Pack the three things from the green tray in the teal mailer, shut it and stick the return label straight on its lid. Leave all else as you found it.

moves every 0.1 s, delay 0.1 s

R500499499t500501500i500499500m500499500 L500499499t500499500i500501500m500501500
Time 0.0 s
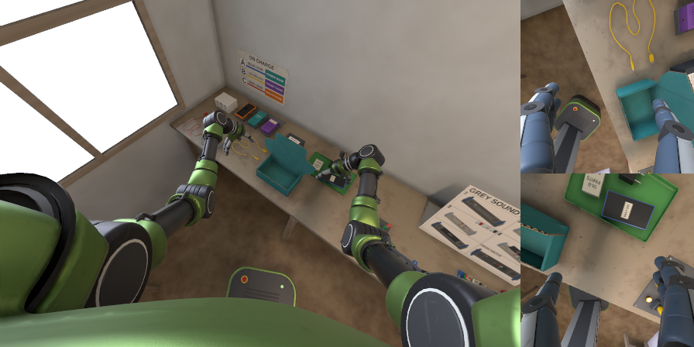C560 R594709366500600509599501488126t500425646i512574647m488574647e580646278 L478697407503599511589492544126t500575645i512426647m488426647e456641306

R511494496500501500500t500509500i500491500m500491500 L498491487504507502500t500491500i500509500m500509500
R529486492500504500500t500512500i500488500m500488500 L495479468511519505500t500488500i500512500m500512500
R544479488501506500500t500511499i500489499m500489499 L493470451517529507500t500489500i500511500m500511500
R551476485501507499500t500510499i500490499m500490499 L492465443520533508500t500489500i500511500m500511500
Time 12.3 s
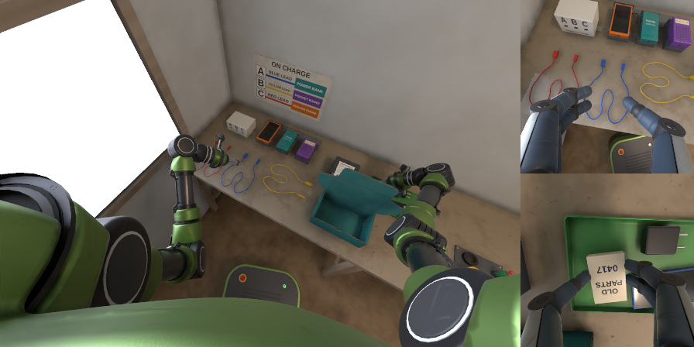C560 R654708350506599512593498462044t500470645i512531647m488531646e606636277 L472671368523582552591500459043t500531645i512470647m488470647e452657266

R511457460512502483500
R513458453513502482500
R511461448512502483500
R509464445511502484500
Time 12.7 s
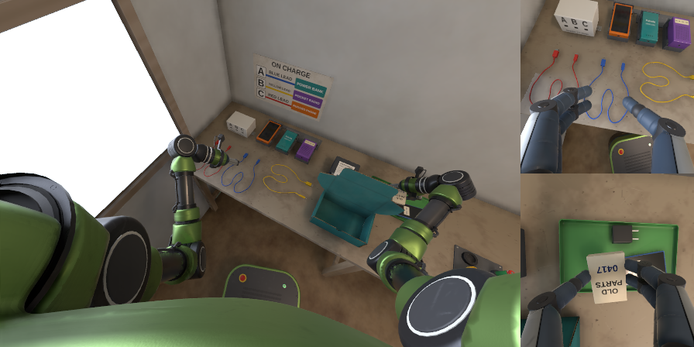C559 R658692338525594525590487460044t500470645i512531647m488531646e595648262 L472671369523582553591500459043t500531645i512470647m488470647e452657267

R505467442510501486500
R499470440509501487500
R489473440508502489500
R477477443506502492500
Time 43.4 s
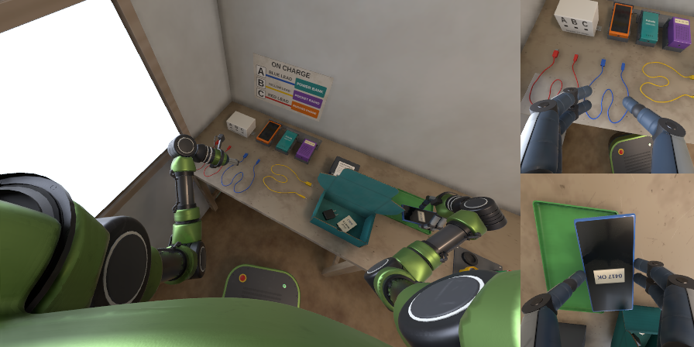C559 R669691311500600501473501404066t500461645i512544646m488544646e590653250 L472671369523582553591500459043t500531645i512470647m488470647e452657267

R458479456500497501500
R451484462500497501500
R444490471500497502500
R439496481
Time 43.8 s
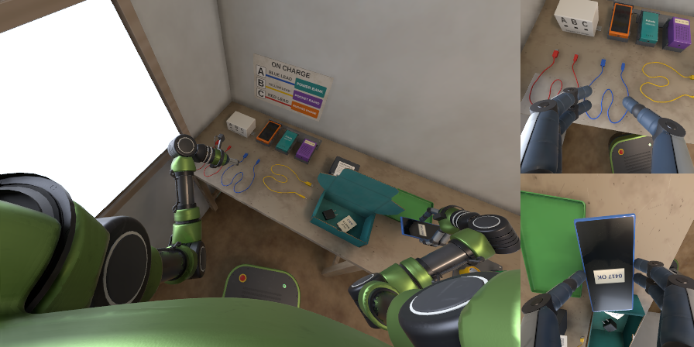C559 R657684298499600502476501403066t500461645i512544646m488544646e580656243 L472671369523582553591500459043t500531645i512470647m488470647e452657267

R437501493500498502500
R436505503500498502500
R438507512500498501500
R440508518500498501500
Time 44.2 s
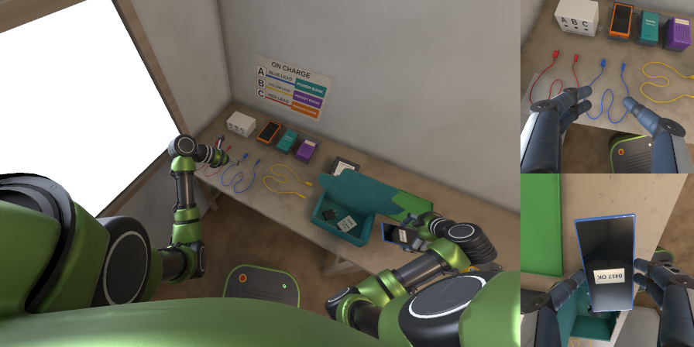C559 R633684294497600502478501402066t500461645i512544646m488544646e560658233 L472671369523582553591500459043t500531645i512470647m488470647e452657267

R443509525501498501500
R445510529501498502500
R447511534501498502500
R450511537501498501500
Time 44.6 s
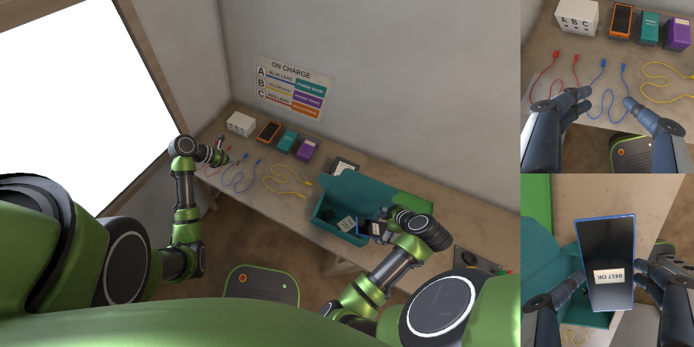C559 R615687302497600502480501402066t500461645i512544646m488544646e555658226 L472671369523582553591500459043t500531645i512470647m488470647e452657267

R453513540502497501500
R457513539502497502500
R471510527
R486504514502499501500
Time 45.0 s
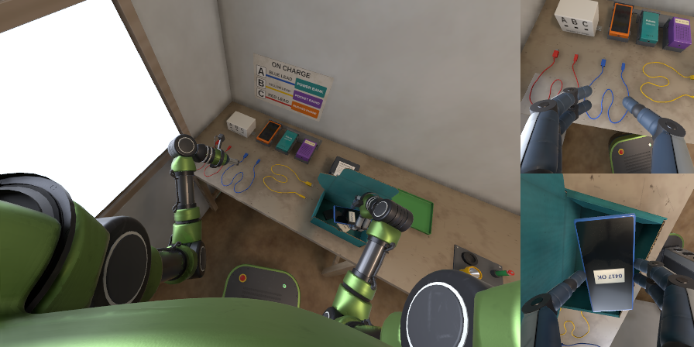C559 R596693317495600502484502401066t500461645i512544646m488544646e558658224 L472671369523582553591500459043t500531645i512470647m488470647e452657267

hold
hold
R500499499
R500502499
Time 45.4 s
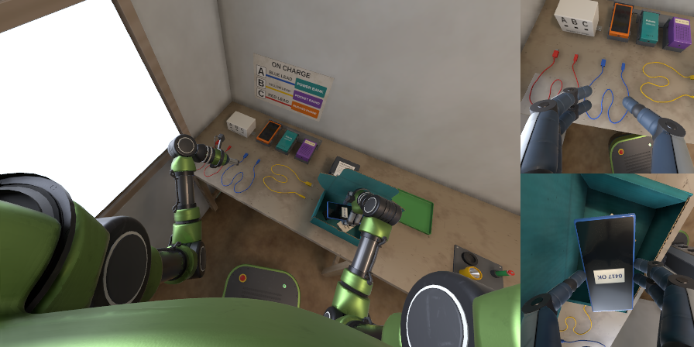C559 R594693319495600504484503401066t500461645i512544646m488544646e558658224 L472671369523582553591500459043t500531645i512470647m488470647e452657267

R502514498
R503529497
R503539497
R502540498
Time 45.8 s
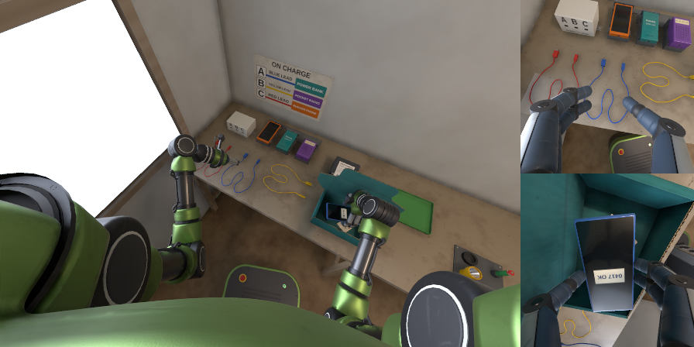C559 R595698319494600504484503401066t500461645i512544646m488544646e557657223 L472671369523582552591500459043t500531645i512470647m488470647e452657267

R501532499
R500522499t500511499i500490500m500491500
R500511499t500504500i500497500m500497500
Rt500499500i500501500m500501500
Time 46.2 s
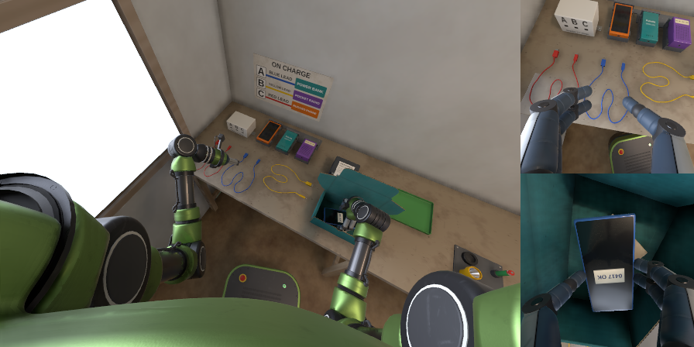C559 R596711319494600504484503401067t500461645i512545647m488545646e557657222 L472671369523582553591500459043t500531645i512470647m488470647e452657267

R499502498t500498500i500502500m500502500
Rt500497500i500503500m500503500
Rt500496500i500504500m500504500
Rt500492500
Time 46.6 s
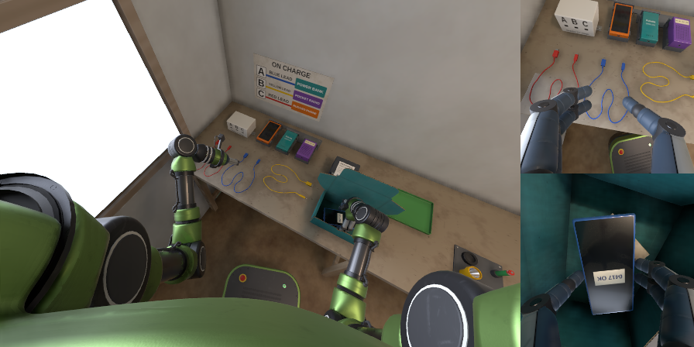C559 R596711319495600504484503401072t500458645i512547647m488547646e557657222 L472671369523582553591500459043t500531645i512470647m488470647e452657267

Rt500494500i500499500m500499500
Rm500498500
Ri500498500
hold
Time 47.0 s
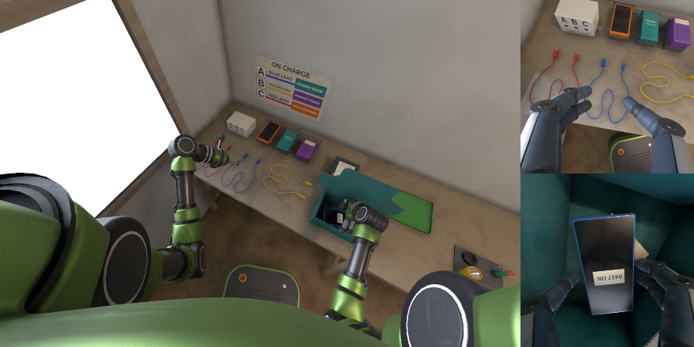C559 R595712319495600504484503401079t500451645i512548647m488548646e557657222 L472671369523582553591500459043t500531645i512470647m488470647e452657267

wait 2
R500482499 Lt500497500i500504500m500504500
R500464499t500504500i500496500m500495500 Lt500494499i500505499m500505499
R500450499t500512500i500488500m500488500 Lt500497500i500503500m500503500
R500450499t500512500i500488500m500488500 Lt500493499i500506499m500506499
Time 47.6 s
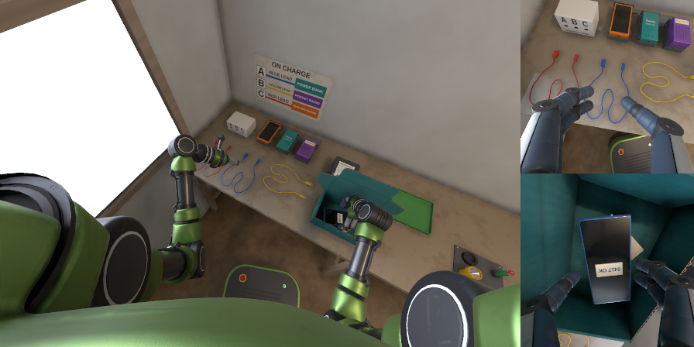C559 R595704319495600504484503401075t500453645i512546647m488545646e557657222 L472671369523582553591500459036t500527645i512474646m488474646e452657267

R499464499t500512500i500488500m500488500 Lt500501500i500500501m500500501
Rt500512500i500488500m500488500 Li500499500m500499500
Rt500502500i500498500m500498500 Lt500503501
Rt500507498i500494499m500495499
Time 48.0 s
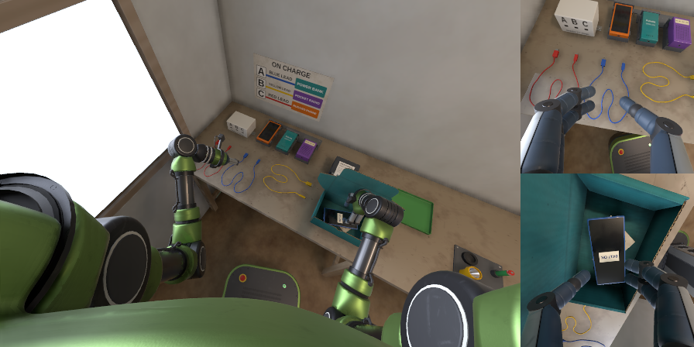C559 R595693318495600504484503401045t500469646i512531647m488530647e558658224 L472671369523582553591500459035t500527645i512475647m488475647e452657267

Rt500501500i500499500m500499500
R500499499t500506499i500495499m500495499
Rt500501501i500498501m500498501
Rt500503500i500497500m500498500 L500499499
Rt500508498i500493499m500494499 L501498499
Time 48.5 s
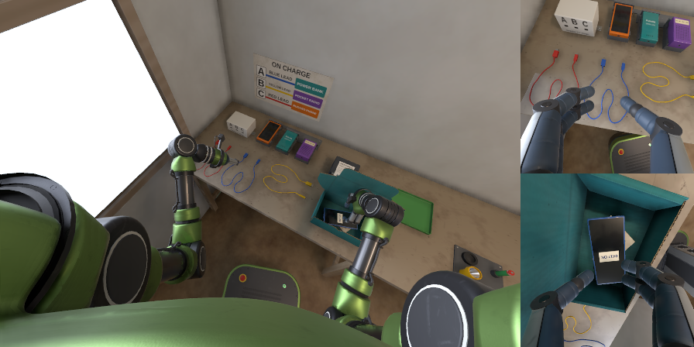C559 R595693319495600504484503401037t500473645i512527646m488527646e558658224 L472671369523582553591500459036t500527646i512474646m488474646e452657267

Rt500502500i500498500m500498500
Rt500498501i500501501m500500501
Ri500503501m500502501
hold
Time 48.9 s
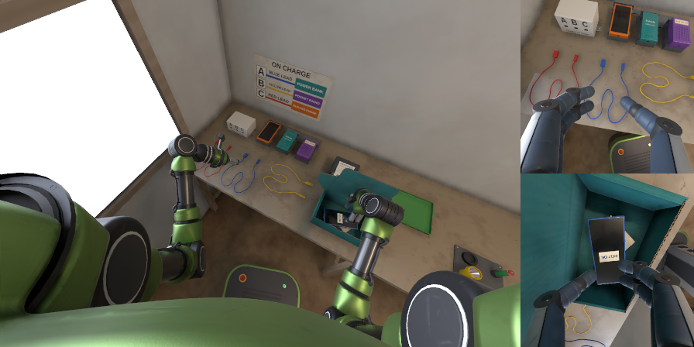C559 R595693319495600504484503401033t500475645i512525647m488525647e558658224 L473671369523582553591500459036t500527646i512474646m488474646e452657267

hold
B497498496
B487494485
B474489470
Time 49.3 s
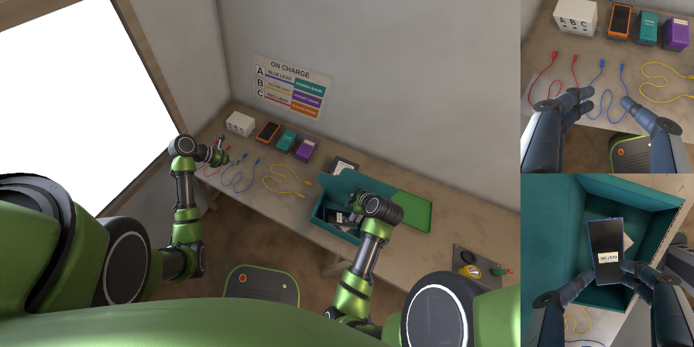C560 R596693318495600504484503401036t500473646i512526647m488526647e558658224 L473671368524582552591500459036t500527646i512474646m488474646e452657266

L502497494 B462484456
B453480445
B447478439
R501500499 B446477438
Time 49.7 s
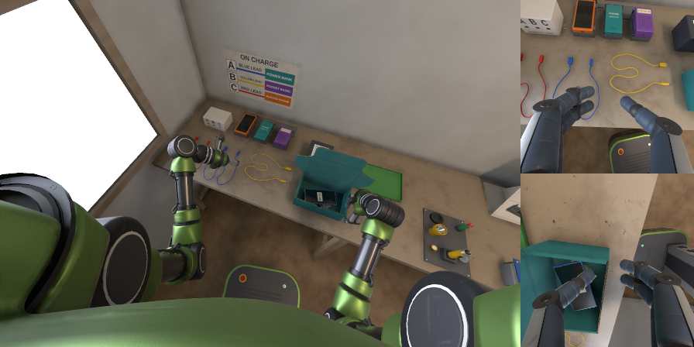C560 R595693317495600504484503401036t500473646i512526647m488526647e556657227 L473671368524582552591500459036t500527646i512474646m488474646e450657267

B450479442
B458482450
B468487461
B480492476
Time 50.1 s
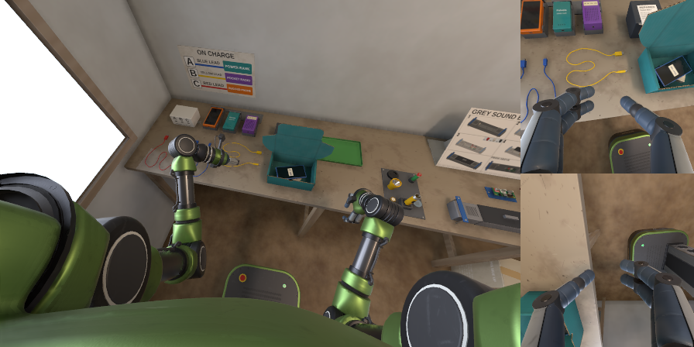C559 R595693320494600504484503401036t500473646i512526647m488526647e557658226 L472670370523582553591500459036t500527646i512474646m488474646e451657269

hold
hold
hold
hold
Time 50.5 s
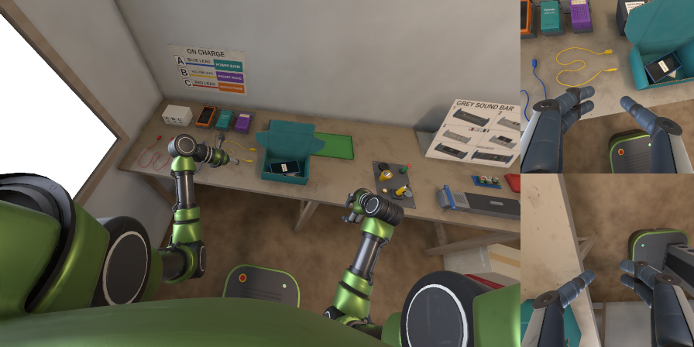C559 R595693319495600504484503401036t500473646i512526647m488526647e558658224 L473671369523582553591500459036t500527646i512474646m488474646e452657267

hold
hold
hold
hold
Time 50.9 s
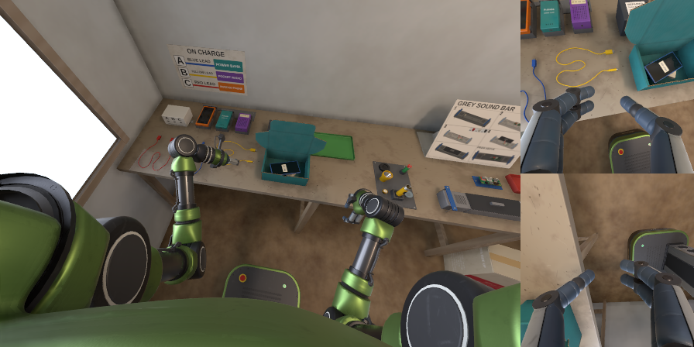C559 R595693319494600504484503401036t500473646i512526647m488526647e557658224 L473671369523582553591500459036t500527646i512474646m488474646e452657267

hold
hold
hold
hold
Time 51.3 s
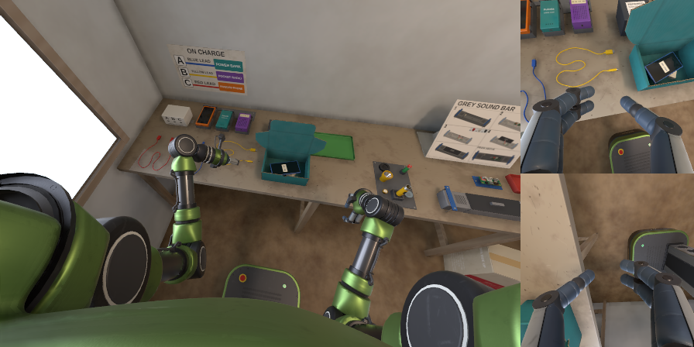C559 R595693318495600504484503401036t500473646i512526647m488526647e558658224 L473671369523582552591500459036t500527646i512474646m488474646e452657267

R497491513500487495500t500501500i500499500m500499500 L519492507508511505500
R494483528500473490500 L538485517517522510500
R492478538500464486500 L553479524523529514500
R492478540502462485500 L556476524525530515500
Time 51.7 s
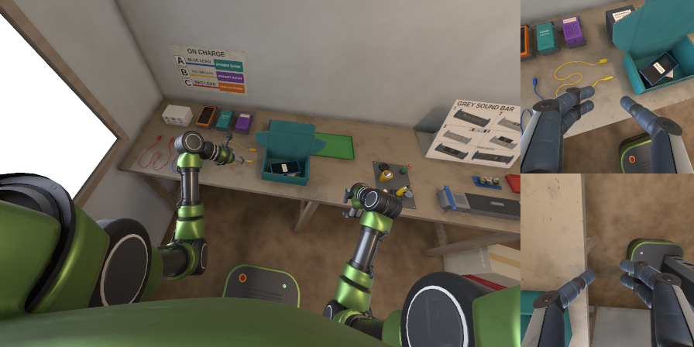C559 R594688327504600503510503401034t500474646i512526647m488525647e562658231 L483667374527575560580516443036t500527646i512474646m488474646e454656272

R492480539504462485500 L556474522526530515500
R493481537507463485500 L554473520527531515500
R493483536509464484500 L553472520526531516500
R494485535511464484500 L553471522525531516500
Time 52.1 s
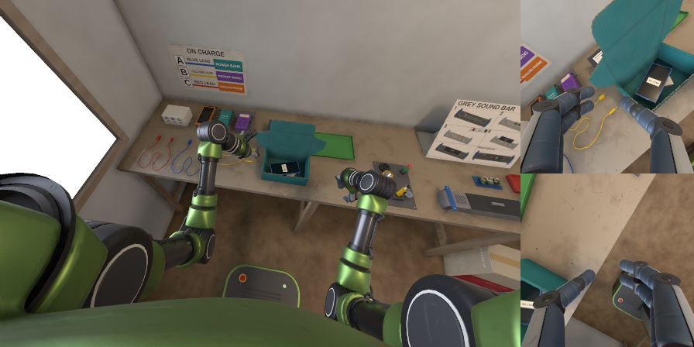C559 R592682340519597515554503416034t500474646i512525647m488525647e565658240 L503658383538561570549550429036t500527646i512474646m488474646e459654280

R494487536513464484500 L552471525523532515500
R495490535514464484500 L551472528522534514500
R497491535516465485500 L550474531520535512500
R497492533517465486500 L546477532517534510500
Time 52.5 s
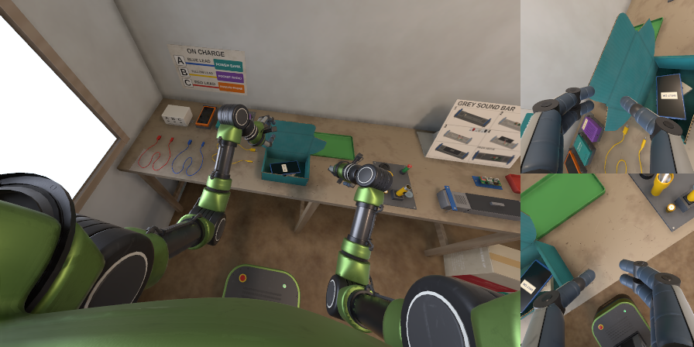C559 R590678352525589537582501443034t500474646i512525647m488525647e566658243 L519649391554551567514573433036t500527646i512474646m488474646e465649291

R497493532517465487500 L531484522511524507500
R497493532518465487500 L515491510506513503500
R497493532519465489500
R497493531519464490500
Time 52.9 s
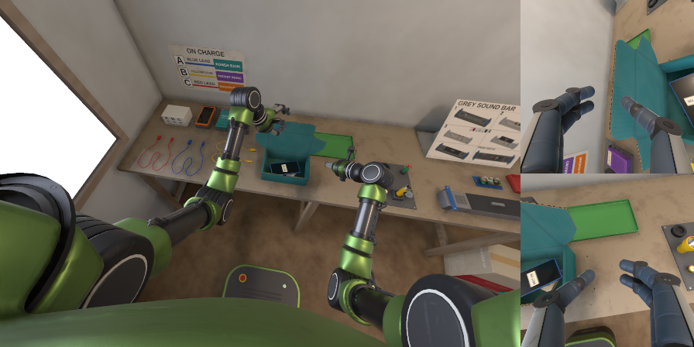C560 R589676364517575564598494482034t500474646i512525647m488525647e567657247 L530644398567548557491581442036t500527646i512474646m488474646e470641303

R497493531519463492500
R498493531518463494500
R498493531517463496500
R497493531516462498500
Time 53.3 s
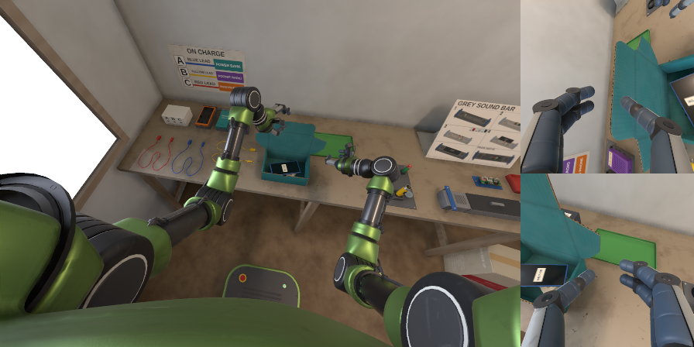C559 R587673378485556581594483529034t500474646i512525647m488525647e575654260 L530644398567548557491581442036t500527646i512474646m488474646e470641303

R496492530516461500500
R495491528514463502500
R496492518509475502500
R497495508504487501500
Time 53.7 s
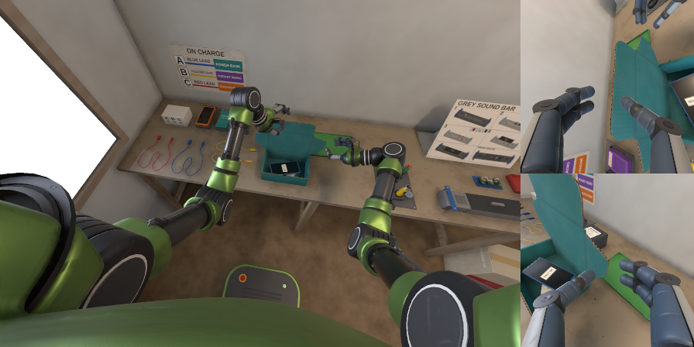C560 R585671388450542576575477562034t500474646i512525647m488525647e586643279 L530644398567548557491581442036t500527646i512474646m488474646e470641303

hold
hold
hold
hold
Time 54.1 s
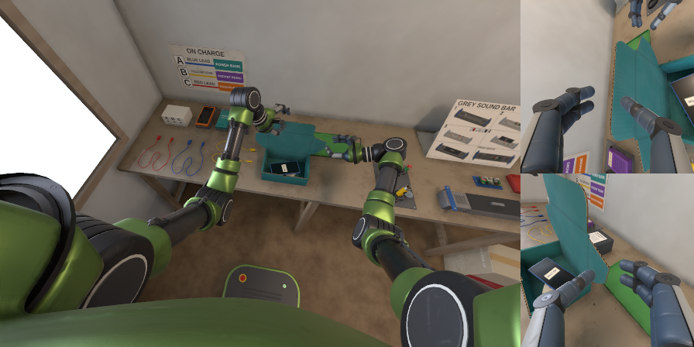C559 R585670388447541574572476565034t500474646i512525647m488525647e587642281 L530644398567548557491581442036t500527646i512474646m488474646e470641303

hold
L499499501
hold
R499499499 L499499500
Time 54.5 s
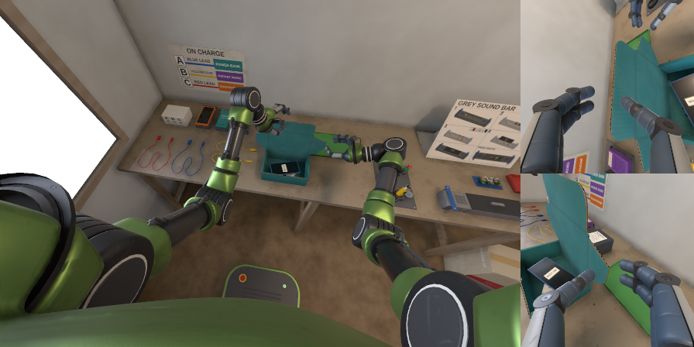C560 R585670388447541574572476565034t500474646i512525647m488525647e587642281 L530644398567548557491581442036t500527646i512474646m488474646e470641303

hold
hold
L504510502494500501500t500497499i500501500m500501500
L509520505488500502500t500491498i500506499m500506499
L511525506487500502500t500492500i500507500m500507500
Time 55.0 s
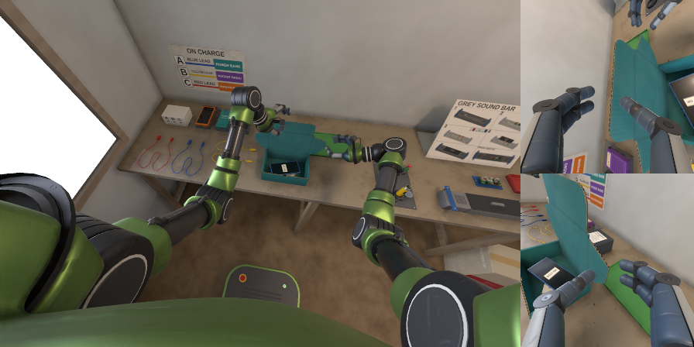C559 R585670388447541574572476565034t500474646i512525647m488525647e587642281 L531647400567552554490577437032t500524645i512475646m488475646e471639305

L509524505490500502500t500497500i500502500m500502500
R499499499 L505518502t500491497i500508498m500508498
L501512500t500498500i500502500m500502500
L499505498499500500500t500498501i500503501m500503501
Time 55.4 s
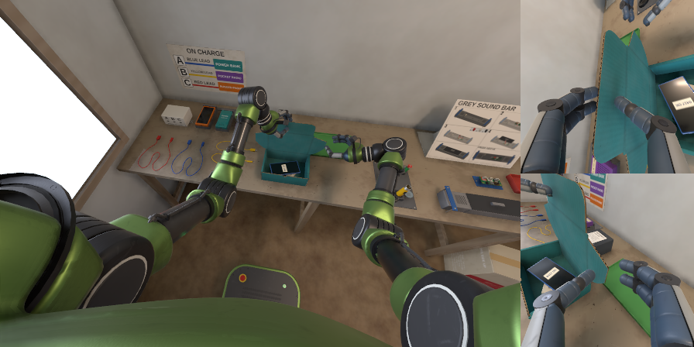C560 R585670388447541574572476565034t500474646i512525647m488525647e587642281 L534654401566557549489571431018t500516644i512481645m488482645e472637308

L498502497500500500500t500500502i500502501m500502501
L498501492503500499500t500498501i500504501m500504501
L497502487507500499500t500496499i500504499m500504499
L496504483511500498500t500487494i500510496m500510496
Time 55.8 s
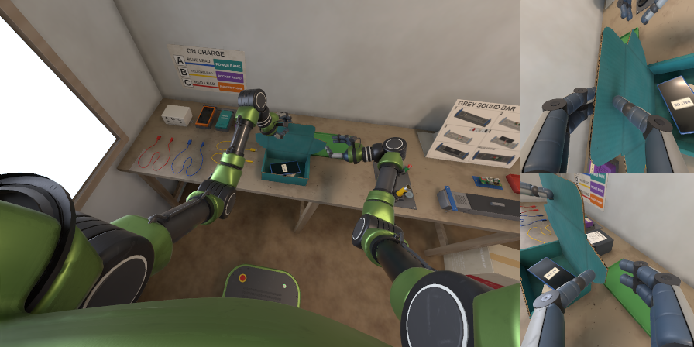C560 R585670388447541574572476565034t500474646i512525647m488525647e587642281 L534656399566556550489573433013t500515645i512484647m488485647e472640305

L496505481514500498500t500480490i500516493m500515493
L496508481518500497500t500486494i500514495m500510496
L496510482521500496500t500489495i500517493m500507497
L496514484523500496500t500488494i500519491m500509496
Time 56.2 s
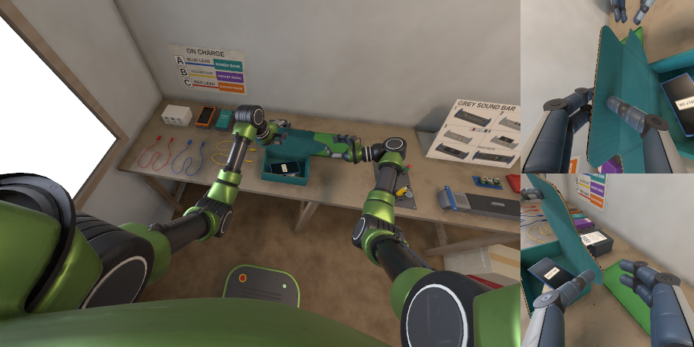C559 R585670388447541574572476565034t500474646i512525647m488525647e587642281 L533658393568542560492586449002t500507642i512485646m488492643e468648292

L497517485525500496500t500486493i500522490m500511495
L497521487526500496500m500512495
L497524489526500496500i500523490m500514494
L497525493526500496500t500490495m500515493
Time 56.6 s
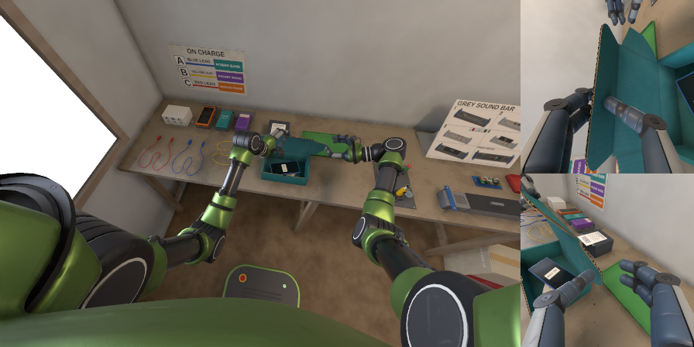C559 R585670389447541574572476565034t500474646i512525647m488525647e587642282 L532662389570518569497597477000t500503640i512486646m488492644e463655276

L498527496527499496500
L499527500528499495500t500491496i500520491m500517492
L500526503529500495500
L500524506529500495500t500489495i500515493m500518491
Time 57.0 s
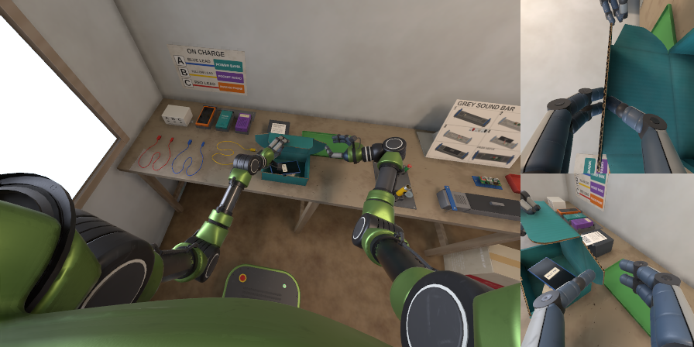C559 R585670389447541574572476565034t500474646i512525647m488525647e587642282 L532668389570494571502600507000t500505641i512491645m488491644e460657268

L500522507527500496500t500491495i500511495m500514493
L500518506520499497500t500497498i500503498m500505498
L499515503512498499500t500500499i500499500m500501500
L498514497t500502500i500498500m500499500
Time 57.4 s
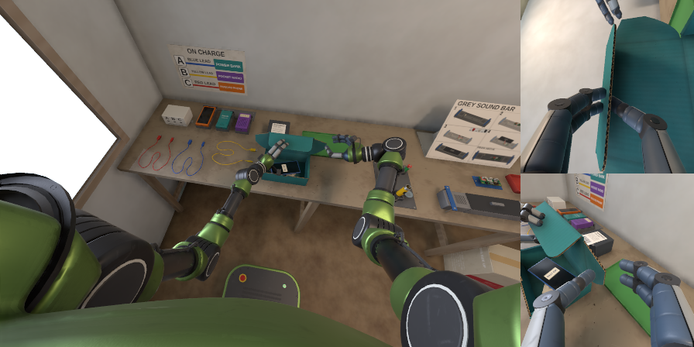C559 R585670389447541574572476565034t500474646i512525647m488525647e587642282 L532674391569468565507592538000t500506642i512490645m488488645e461656269

L497515490t500501500m500502499
L496519483498500500500t500502500i500500499m500503498
L495521479495500500500t500508501i500495500m500498499
L493515483488501499500t500515502i500488500m500492499
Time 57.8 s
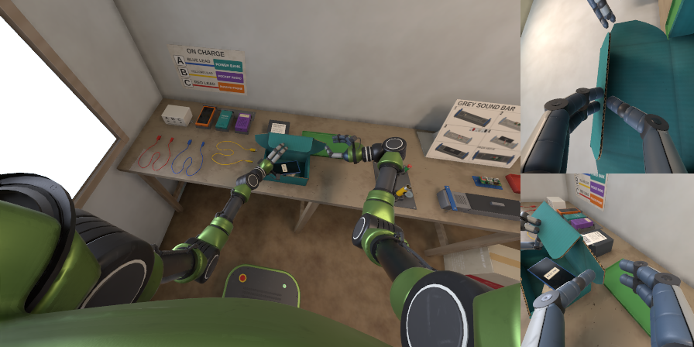C559 R585670389447541574572476565034t500474646i512525647m488525647e587642282 L531680386568469566506592538008t500509642i512486645m488483646e460657266

L490507489480500498500t500515503i500488501m500490499
L481498497470499497500t500511502i500492501m500493499
L471493502462498497500t500506502i500497501m500497500
L461488506458497497500
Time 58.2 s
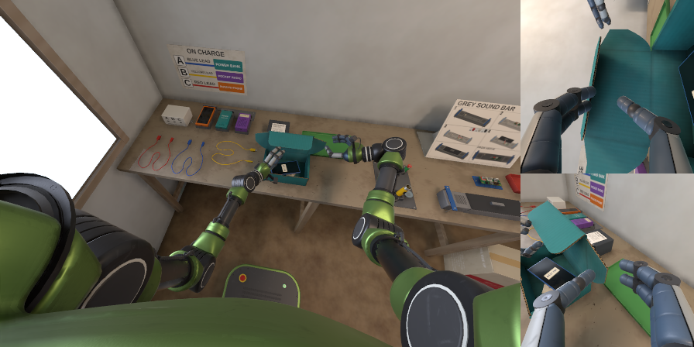C559 R585670389447541574572476565034t500474646i512525647m488525647e587642282 L527682384568485572509599513034t500524644i512475646m488470646e458658262

L454485509456496496500m500503500
L450484513455495495500m500505500
L449483517455494493500m500506500
L450483521456493491500m500505500
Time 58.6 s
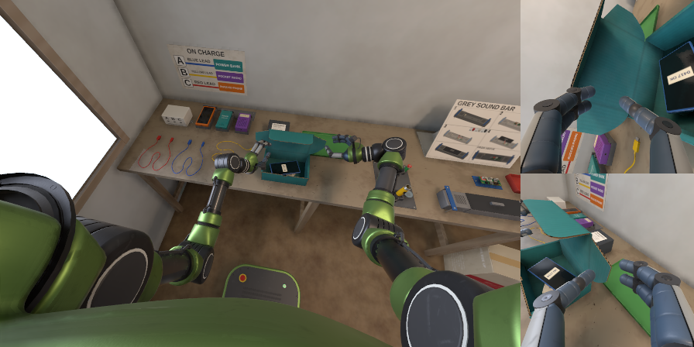C559 R585670389447541574572476565034t500474646i512525647m488525647e587642282 L509677388563525573517588456035t500526645i512475647m488472646e457657270

L453483524458493488500m500503500
L459485526460493484500
L468487528462492480500
L484489529467494475500
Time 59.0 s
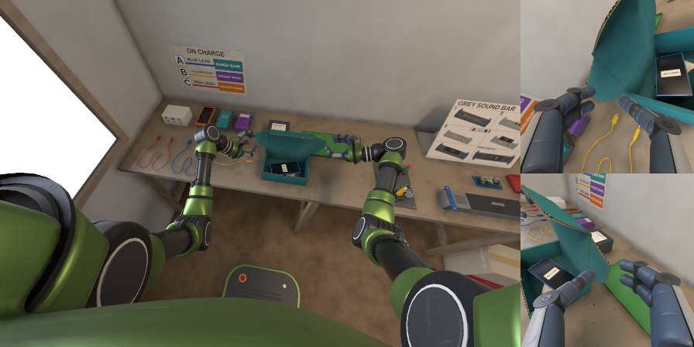C559 R585670388447541574572476565034t500474646i512525647m488525647e587642281 L494673396564548561536552422034t500526646i512475647m488475646e453650290

L498490526473495473500
L504492517483497480500
hold
hold
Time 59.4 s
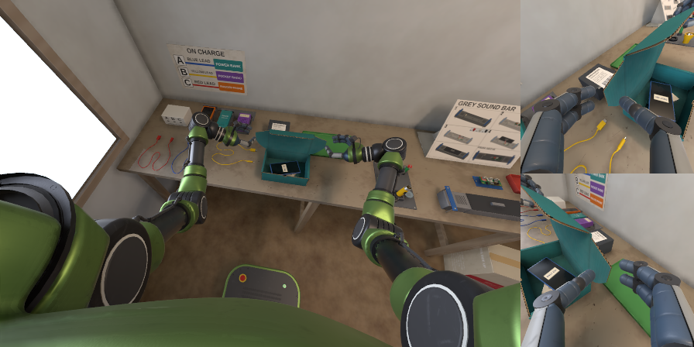C560 R585670388447541574572476565034t500474646i512525647m488525647e587642281 L494671403572545552548521415034t500526646i512475647m488475646e451644301

hold
hold
hold
hold
L500500499
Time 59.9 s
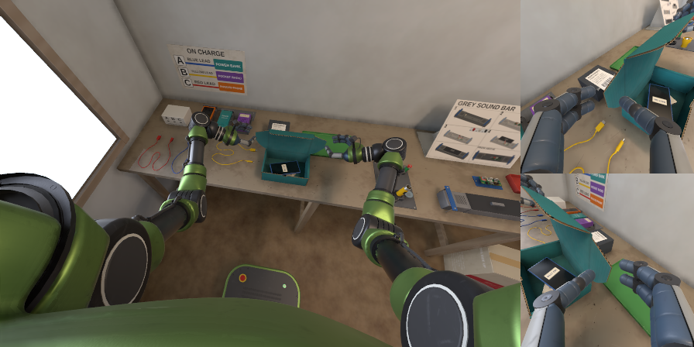C559 R585670388447541574572476565034t500474646i512525647m488525647e587642281 L494671403573544552549520415034t500526646i512475647m488475646e451643303

hold
L501500498
hold
hold
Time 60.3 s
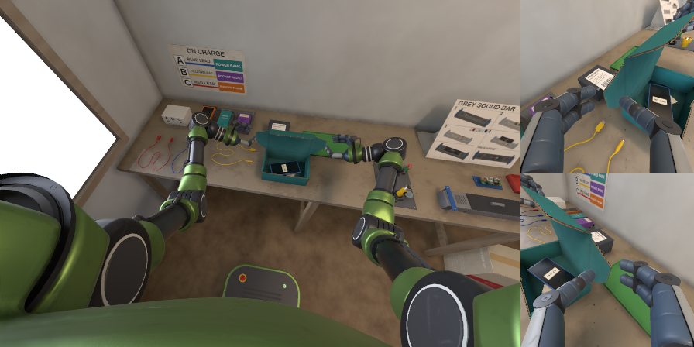C560 R585670388447541574572476565034t500474646i512525647m488525647e587642281 L495671403573544552549520415034t500526646i512475647m488475646e451643302

hold
R497503504493500501500 L504502503493500501500
R494506509485500503500 L509505507486500502500
R492508513480500503500 L513507510482500503500
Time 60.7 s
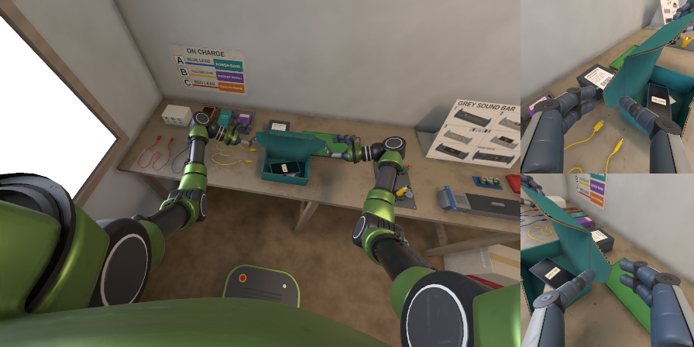C559 R584671390447546571573482566034t500474646i512525647m488525647e588640284 L496672405572549549549514414034t500526646i512475647m488475646e451641306

R491509513480501503500 L514508509482500503500
R488510510484500502500 L516510504488500502500
R485510506490500502500t500504500i500495500m500496500 L516510499494500501500t500496500i500504500m500504500
R485510503t500508500i500492500m500492500 L514509496t500489500i500511500m500511500
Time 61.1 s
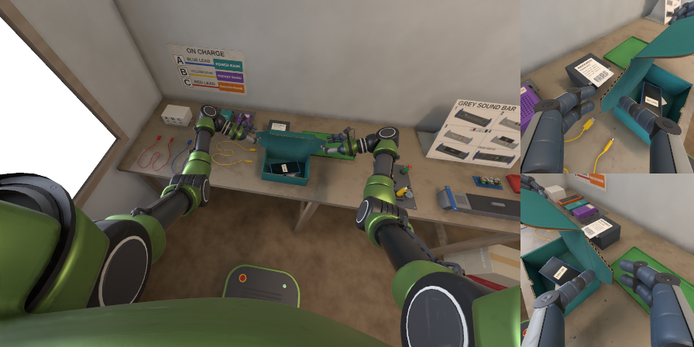C560 R580675393445557561573497568034t500474646i512525647m488525647e589634291 L501675406571558540548501412033t500526646i512475647m488475646e453636312

R486508501t500507498i500494499m500494499 L510506496t500493498i500505499m500505499
R489506500t500503500i500497500m500497500 L507504497t500498500i500502500m500502500
R493504500500501499500t500504500i500495500m500495500 L505503498500499500500t500496500i500505500m500505500
R494503499500503500500 L504503497500496500500t500497501i500504501m500504501
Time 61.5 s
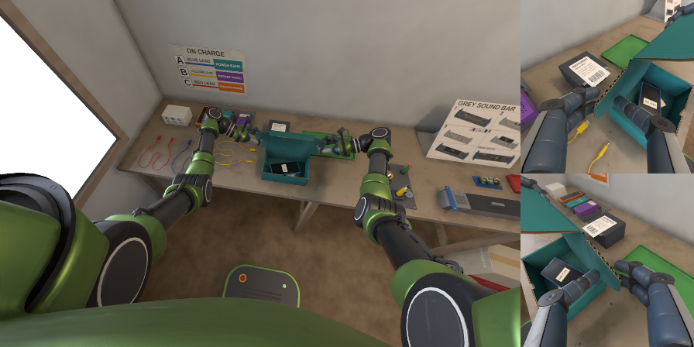C560 R576679394445558560573499568020t500482645i512518647m488518647e587633293 L505678406571558540549501413019t500518645i512482647m488482646e455636313

R495502497500505500500t500504500i500495500m500495500 L503502494500492500500t500496500i500505500m500505500
R494501493500510500500i500498499m500498499 L502500490500488500500i500502499m500502499
R494499490500515500500t500508497i500493497m500493497 L502498488500485500500t500492497i500506498m500507498
R493499488500518500500t500515493i500488495m500487495 L503498487500483500500t500485493i500511495m500512495
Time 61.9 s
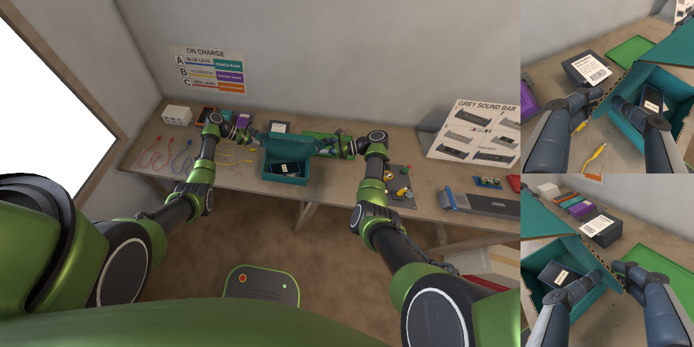C560 R574679393450559564579499562012t500485645i512514646m488515647e585637289 L506679404566559547557501418011t500514645i512487646m488485647e455640307

R493498488500518500500t500521489i500483493m500481492 L503498488499482500500t500483491i500513494m500516493
R493498490499518500500t500519490i500486494m500480491 L504499489499482501500t500485492i500511495m500518492
R493498492498518499500i500488495m500479491 L504499490498483502500t500485492i500511495m500520491
R491499493497517499500i500488494 L505499491497483502500t500485492i500512495m500520491
